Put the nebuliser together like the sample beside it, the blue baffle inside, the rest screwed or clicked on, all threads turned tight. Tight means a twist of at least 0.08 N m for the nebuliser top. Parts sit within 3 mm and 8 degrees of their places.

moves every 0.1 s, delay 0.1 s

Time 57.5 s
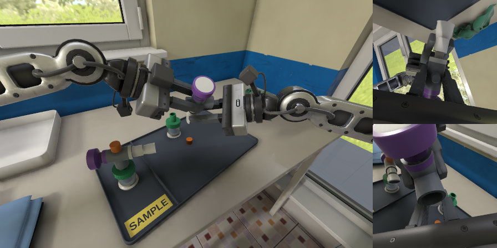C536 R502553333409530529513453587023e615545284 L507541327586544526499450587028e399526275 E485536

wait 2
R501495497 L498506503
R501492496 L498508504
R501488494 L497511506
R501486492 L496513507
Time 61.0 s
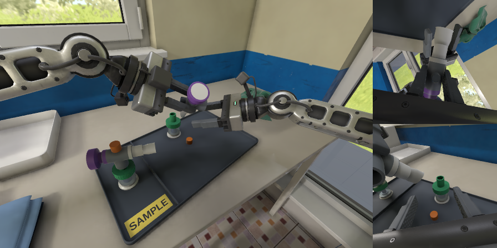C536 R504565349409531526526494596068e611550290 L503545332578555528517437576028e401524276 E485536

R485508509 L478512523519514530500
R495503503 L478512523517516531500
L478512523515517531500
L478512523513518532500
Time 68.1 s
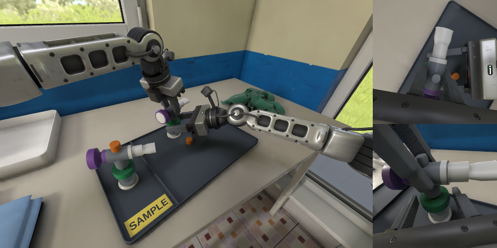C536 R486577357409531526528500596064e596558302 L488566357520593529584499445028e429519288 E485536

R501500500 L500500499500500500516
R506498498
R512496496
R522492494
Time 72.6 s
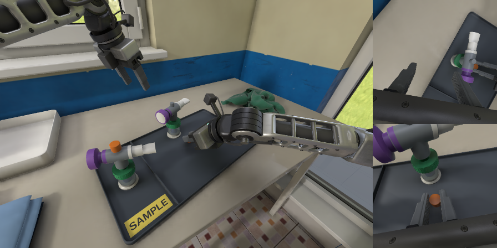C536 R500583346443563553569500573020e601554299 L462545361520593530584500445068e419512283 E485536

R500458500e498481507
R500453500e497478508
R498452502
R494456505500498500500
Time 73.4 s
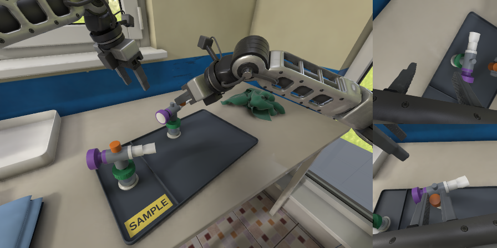C536 R493552352439562548562500578020e594542307 L462545361520593530584500445068e419512283 E485536

R496500504
hold
hold
R501500500
hold
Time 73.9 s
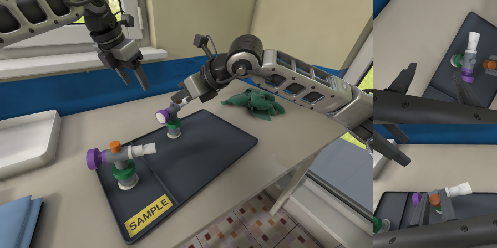C536 R492552353437562547560500580020e591542308 L462545361520593530584500445068e419512283 E485536

hold
R496501503
R492502506
R488502509
R487503510501500500500
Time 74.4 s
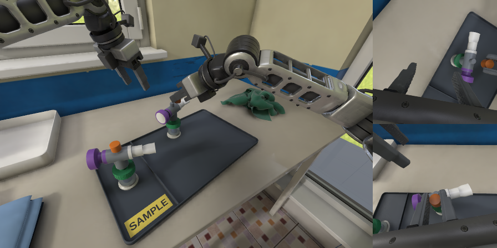C536 R490552355437562547560500580020e590543309 L462545361520593530584500445068e419512283 E485536

R491504507
R496504503
R499505500
R500506500
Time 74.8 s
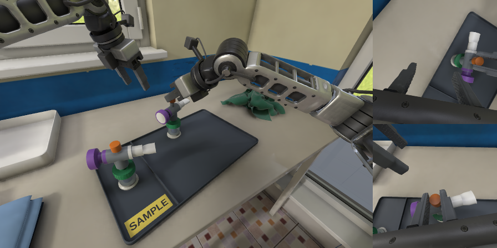C536 R486553358437561548560499580020e586543311 L462545361520593530584500445068e419512283 E485536

R500504500
R500501500500501500500
R500501500500507500500
R500501500500513500500
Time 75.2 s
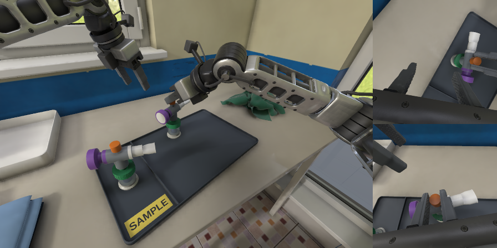C536 R486555358437561548561499579020e586544311 L462545361520593530584500445068e419512283 E485536

R500500500500516500500
R501500501500517500500
R501500501500517500500e488497506
R501500501500517500500
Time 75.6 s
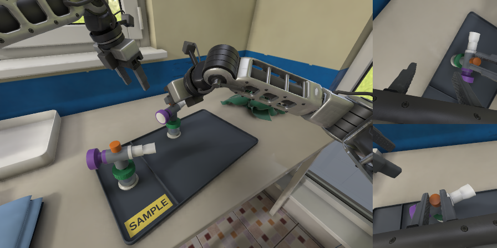C536 R487555358449561561577500564020e582544313 L462545361520593530584500445068e419512283 E485536

R501500501500517500500
R501501501500517500500
R501500500500517500500
R501500500500515500500
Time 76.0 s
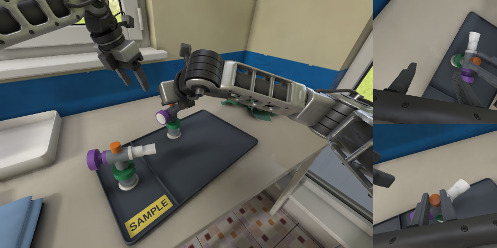C536 R487556358466561571590500543020e575544316 L462546361520593530584500445068e419512283 E485536

R501500500500509500500
hold
hold
R500504500
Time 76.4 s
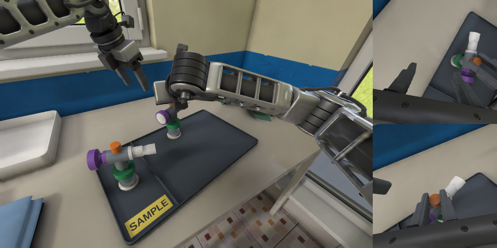C536 R487556358477561576596500530020e569543318 L462546361520593530584500445068e419512283 E485536

R500508500
R500511500
R500513500
R500514500
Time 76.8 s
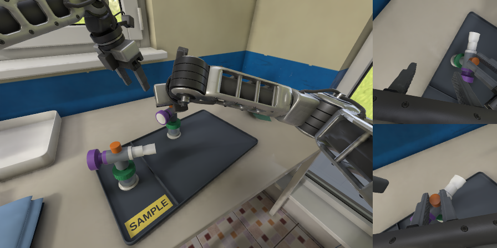C536 R487557358476560576595500530020e570544317 L462546361520593530584500445068e419512283 E485536

R500515500
hold
hold
R500508500498500499500
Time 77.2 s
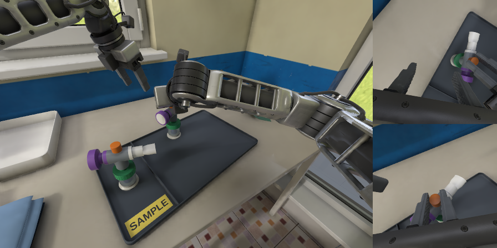C536 R487558359476558577595500530020e570545318 L462546361520593530584500445068e419512283 E485536

R500502500499500500500
R500501500
R500500500
R500500500500500500500
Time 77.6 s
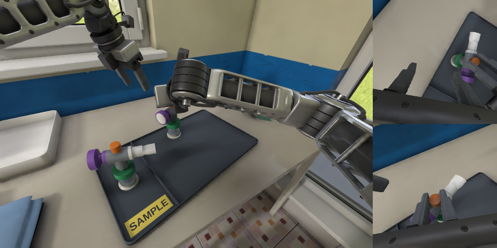C536 R487557358476559577596501530020e570545317 L462546361520593530584500445068e419512283 E485536

R499500500500500500515
hold
hold
hold
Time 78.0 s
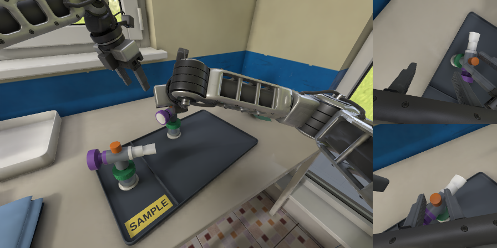C536 R487557358476559577596501530035e570545317 L462546361520593530584500445068e419512283 E485536

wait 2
R501500500
R502496496
R504491489e503494500
R507482478e506488501
R511477470 Le501499499
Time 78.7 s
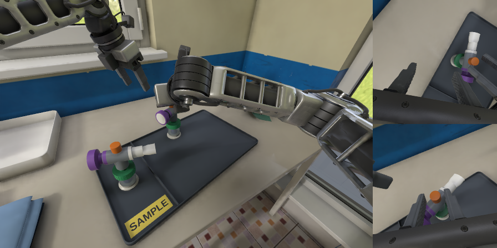C536 R489555355476559577595501530035e571544317 L462546361520593530584500445068e419512283 E485536

R512480469
R511486474e505487499
R506495485e505488500
R502499495e503490500
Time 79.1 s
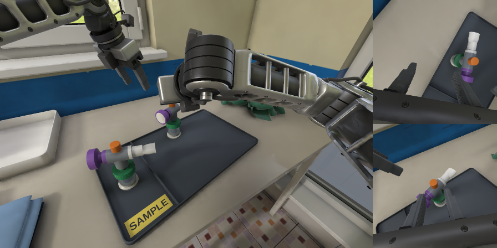C536 R493547343475559577595501530035e573537317 L462545361520593530584500445068e419511283 E485536

hold
hold
hold
R500500500
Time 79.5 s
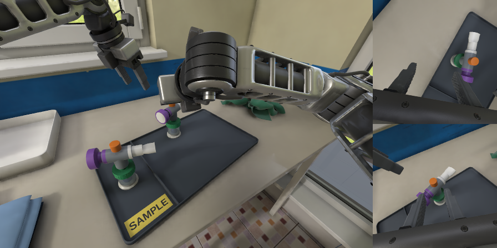C536 R493547342476559577596501530035e574535317 L462545361520593530584500445068e419511283 E485536

hold
hold
hold
hold
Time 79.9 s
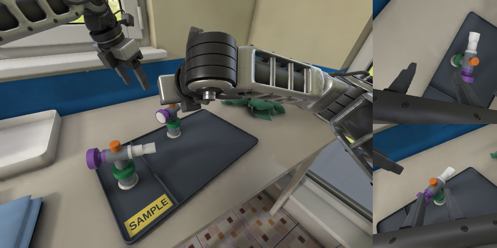C536 R493546342476559577596501530035e574535317 L462545361520593530584500445068e419511283 E485536

hold
hold
hold
hold
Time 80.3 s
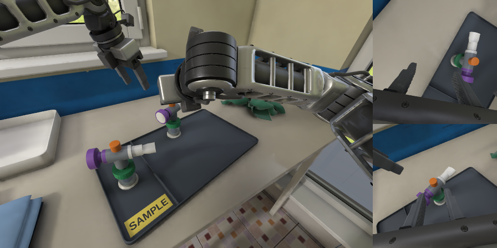C536 R493546342476559577596501530035e574535317 L462545361520593530584500445068e419511283 E485536

done
